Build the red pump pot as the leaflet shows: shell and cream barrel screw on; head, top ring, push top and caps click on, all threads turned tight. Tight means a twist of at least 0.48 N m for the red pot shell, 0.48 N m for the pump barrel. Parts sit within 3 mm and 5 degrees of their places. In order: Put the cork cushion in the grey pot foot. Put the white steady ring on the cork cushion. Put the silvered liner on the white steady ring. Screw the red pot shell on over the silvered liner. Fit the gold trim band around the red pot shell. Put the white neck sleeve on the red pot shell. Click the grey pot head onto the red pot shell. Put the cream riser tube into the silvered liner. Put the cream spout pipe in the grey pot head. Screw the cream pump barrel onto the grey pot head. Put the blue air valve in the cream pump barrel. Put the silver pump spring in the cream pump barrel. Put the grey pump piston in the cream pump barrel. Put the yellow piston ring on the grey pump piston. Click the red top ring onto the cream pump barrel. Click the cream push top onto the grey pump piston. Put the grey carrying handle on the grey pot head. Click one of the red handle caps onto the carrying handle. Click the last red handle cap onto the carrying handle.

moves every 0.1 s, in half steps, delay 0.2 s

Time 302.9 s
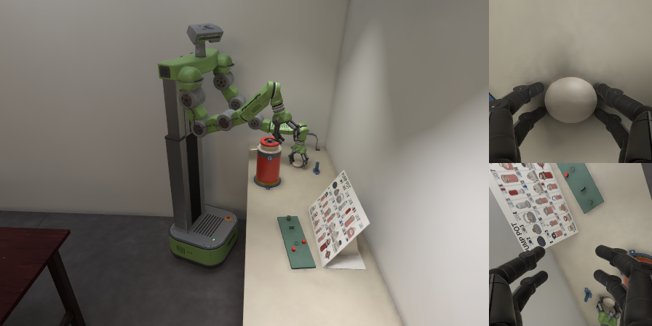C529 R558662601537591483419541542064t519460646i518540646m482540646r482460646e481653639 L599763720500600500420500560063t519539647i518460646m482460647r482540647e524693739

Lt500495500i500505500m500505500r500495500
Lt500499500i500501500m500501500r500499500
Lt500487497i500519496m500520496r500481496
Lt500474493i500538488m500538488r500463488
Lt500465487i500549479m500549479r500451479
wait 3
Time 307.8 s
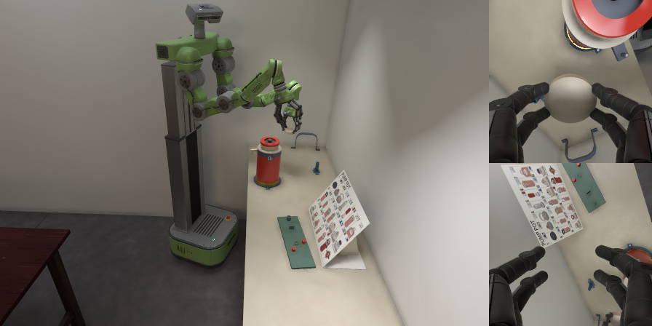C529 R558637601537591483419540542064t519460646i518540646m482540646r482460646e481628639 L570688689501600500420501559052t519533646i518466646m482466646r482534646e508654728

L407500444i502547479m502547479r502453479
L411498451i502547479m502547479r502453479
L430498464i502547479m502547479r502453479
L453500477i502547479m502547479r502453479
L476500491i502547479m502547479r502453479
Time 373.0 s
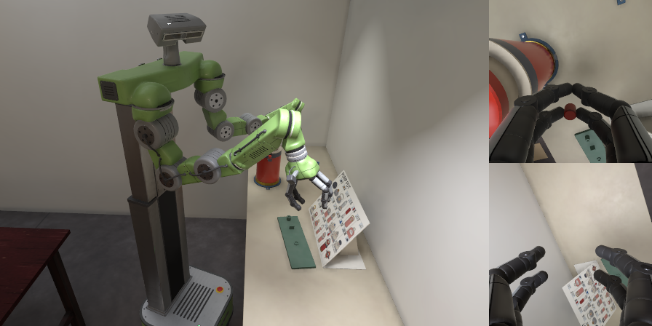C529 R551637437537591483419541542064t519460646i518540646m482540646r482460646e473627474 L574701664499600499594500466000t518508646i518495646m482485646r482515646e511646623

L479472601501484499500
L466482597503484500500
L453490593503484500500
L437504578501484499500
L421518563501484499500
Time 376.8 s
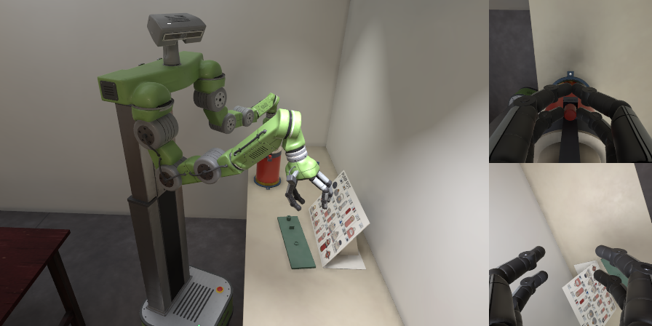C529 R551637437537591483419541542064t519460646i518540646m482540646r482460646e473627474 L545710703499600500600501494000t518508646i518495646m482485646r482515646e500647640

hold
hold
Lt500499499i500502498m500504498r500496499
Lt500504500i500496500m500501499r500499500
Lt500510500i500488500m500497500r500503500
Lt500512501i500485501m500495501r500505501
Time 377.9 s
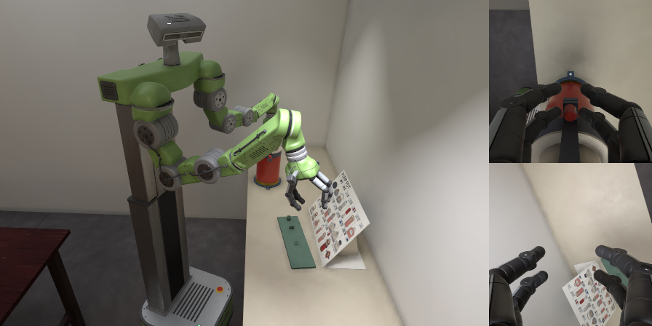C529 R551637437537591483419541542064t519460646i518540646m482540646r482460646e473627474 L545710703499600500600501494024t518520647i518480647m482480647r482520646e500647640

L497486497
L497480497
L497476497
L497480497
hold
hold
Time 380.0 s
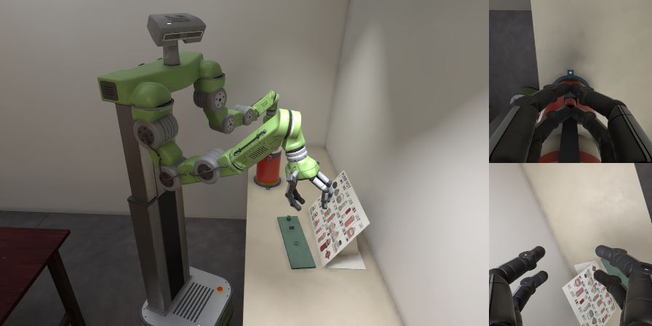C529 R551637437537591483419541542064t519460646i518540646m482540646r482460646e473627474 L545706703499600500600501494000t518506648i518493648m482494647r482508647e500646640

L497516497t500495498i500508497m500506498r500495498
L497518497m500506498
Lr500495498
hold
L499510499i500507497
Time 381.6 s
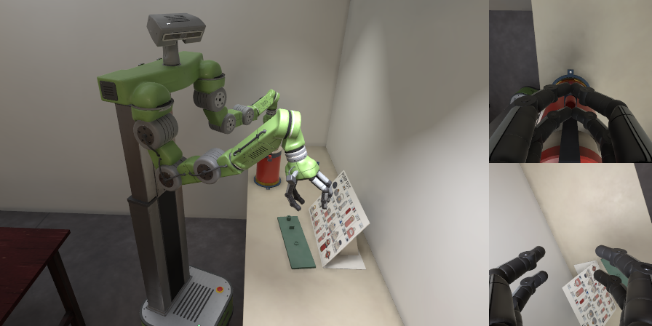C529 R551637437537591483419541542064t519460646i518540646m482540646r482460646e473627474 L545704703499600500600501494000t518506647i518494647m482496647r482508646e500645640

hold
Lt500497498
hold
Lm500504498
L499492504t500500499i500501498m500501498r500499499
L499478516t500515501i500486501m500486501r500512501
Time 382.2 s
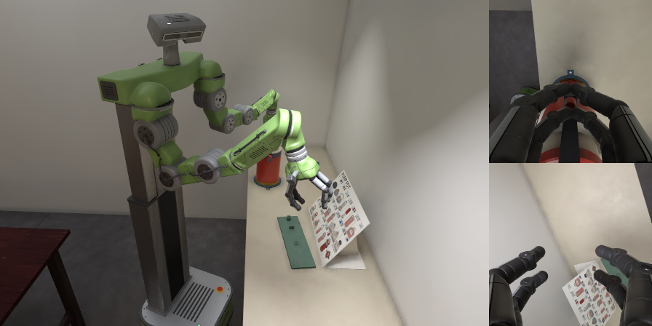C529 R551637437537591483419541542064t519460646i518540646m482540646r482460646e473627474 L545704703499600500600501494000t518506646i518494647m482496647r482508646e500645640

L498464526t500532501i500468501m500468501r500529501
L498454534t500536501i500462501m500462501r500534501
L500450538t500525499i500472499
L501442545t500511499
L498446542i500495499r500505499
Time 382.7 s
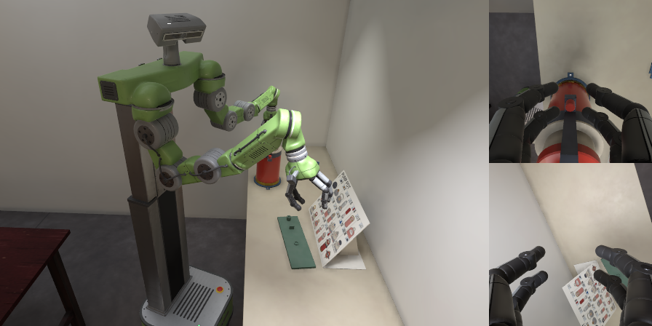C529 R551637437537591483419541542064t519460646i518540646m482540646r482460646e473627474 L545697709499600500600501494058t518539648i518464648m482466648r482535648e502637646

L498456534t500500499i500499500
L498472520t500499500
L497484509m500500499
Li500501500
Lt500499500m500501500r500499500
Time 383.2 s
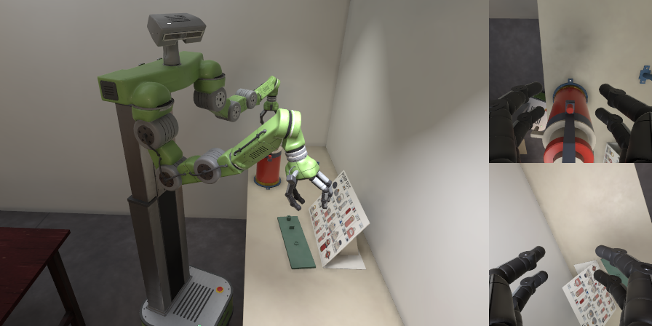C529 R551636437537591483419541542064t519460646i518540646m482540646r482460646e473627473 L546687718499600499600501494072t518544646i518456647m482456647r482544647e504627653

hold
hold
hold
hold
hold
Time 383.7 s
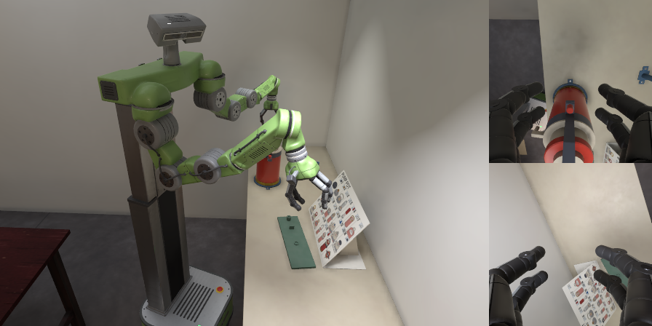C529 R551637437537591483419541542064t519460646i518540646m482540646r482460646e473627474 L546687718499600500600501494071t518543646i518456647m482457647r482543647e504627653

hold
hold
hold
hold
hold
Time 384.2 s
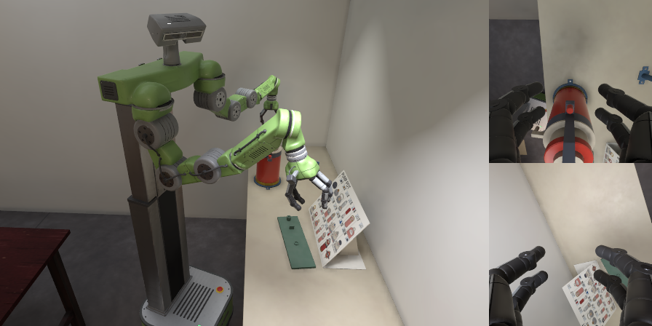C529 R551637437537591483419541542064t519460646i518540646m482540646r482460646e473627474 L546687718499600500600501494071t518543646i518456647m482457647r482543647e504627653

done
